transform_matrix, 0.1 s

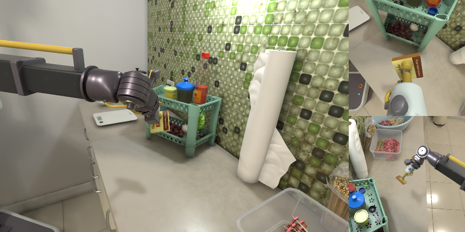R 795 211 222, 3 77 -64, 96 16 24, 0. Camera 974 -309 460, -22 89 -39, 96 26 6
matrix: -0.283 0.958 0.033 0.795 0.617 0.156 0.771 0.211 0.734 0.239 -0.636 0.222; gripper: 0.000

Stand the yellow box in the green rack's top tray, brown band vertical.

matrix: -0.209 0.974 0.082 0.796 0.515 0.039 0.856 0.239 0.831 0.221 -0.510 0.252
